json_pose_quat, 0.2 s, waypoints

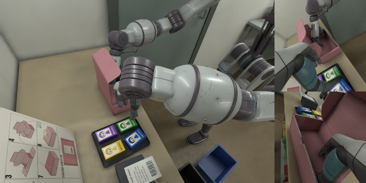R 797 -54 823, 0 0 -100, 57 82 0, 57, tips 21 19 153, 30 96 154, 5 96 154. L 794 229 976, -3 16 -99, -20 97 16, 61, tips 21 -17 153, 30 -99 154, 6 -99 155. Base. Camera 892 565 1474, -24 -62 -75, -96 28 7
{"right": {"position": [0.797, -0.054, 0.823], "rotation": [0.001, 0.296, 0.955, 0.001], "gripper": 0.057, "thumb": [0.021, 0.019, 0.153], "index": [0.030, 0.096, 0.154], "middle": [0.005, 0.096, 0.154]}, "left": {"position": [0.794, 0.229, 0.976], "rotation": [0.005, 0.102, -0.991, -0.080], "gripper": 0.061, "thumb": [0.021, -0.017, 0.153], "index": [0.030, -0.099, 0.154], "middle": [0.006, -0.099, 0.155]}, "base": [0.000, 0.000, 0.000]}

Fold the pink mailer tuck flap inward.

{"right": {"position": [0.797, -0.055, 0.815], "rotation": [0.002, 0.296, 0.955, 0.010], "gripper": 0.055, "thumb": [0.021, 0.021, 0.153]}, "left": {"position": [0.796, 0.228, 0.975], "rotation": [0.006, 0.102, -0.991, -0.081]}}
